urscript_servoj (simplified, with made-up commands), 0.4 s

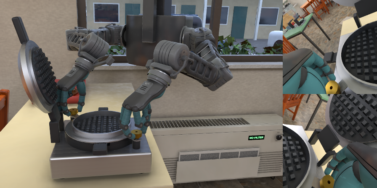R joints 89 4 -88 59 53 -81 74, 697 15 966, 0 -1 -100, 96 -29 1, 30, tips 15 23 125, 24 68 125, 5 69 125, -10 42 56. L joints 66 28 -36 61 53 -75 -9, 740 274 969, 0 1 -100, -92 39 0, 28, tips 15 -25 124, 24 -68 125, 6 -68 124, -10 -42 56. Torso joints 282. Base. Camera 1284 560 1261, -85 -43 -29, -46 89 2
right: servoj([1.5605, 0.0632, -1.5346, 1.0257, 0.9169, -1.4055, 1.2977])
right: rq_move(175)
right: set_thumb([0.015, 0.023, 0.125])
right: set_index([0.024, 0.068, 0.125])
right: set_middle([0.005, 0.069, 0.125])
right: set_ring([-0.010, 0.042, 0.056])
left: servoj([1.1441, 0.4851, -0.6256, 1.0560, 0.9257, -1.3070, -0.1587])
left: rq_move(180)
left: set_thumb([0.015, -0.025, 0.124])
left: set_index([0.024, -0.068, 0.125])
left: set_middle([0.006, -0.068, 0.124])
left: set_ring([-0.010, -0.042, 0.056])
set_torso([0.282])
set_base([0.000, 0.000, 0.0000])

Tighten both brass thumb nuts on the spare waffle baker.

right: servoj([1.5278, 0.2393, -1.4698, 1.1184, 1.2248, -1.0395, 0.4552])
right: set_thumb([0.015, 0.024, 0.125])
right: set_index([0.024, 0.069, 0.125])
right: set_middle([0.005, 0.068, 0.125])
right: set_ring([-0.010, 0.041, 0.062])
left: servoj([1.1539, 0.4409, -0.7427, 1.1662, 0.4764, -1.4752, 0.7370])
left: rq_move(177)
left: set_index([0.024, -0.069, 0.125])
left: set_ring([-0.010, -0.041, 0.061])
set_torso([0.280])
